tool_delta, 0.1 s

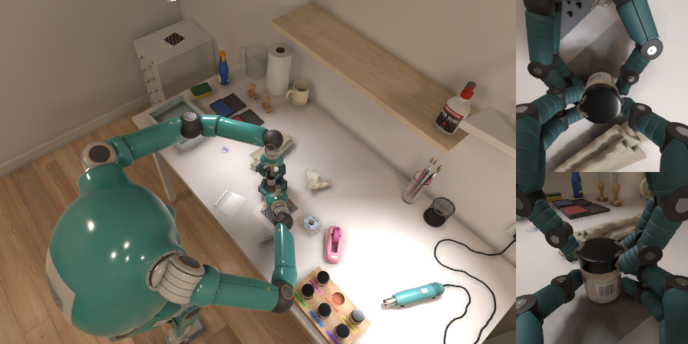R 87 1279 836, -16 27 95, 99 -1 16, 34, tips 0 -26 145, 12 25 147, -12 25 146. L 84 1248 845, 2 100 4, -100 2 1, 32, tips 0 25 145, 12 -25 146, -12 -24 146. Base. Camera 1305, 2 82 57, 100 -3 0

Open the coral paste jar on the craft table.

R500500500500500500482t500533485i500474490m500474491 L500500503500500500485t500469486i500525490m500527489 B500500500
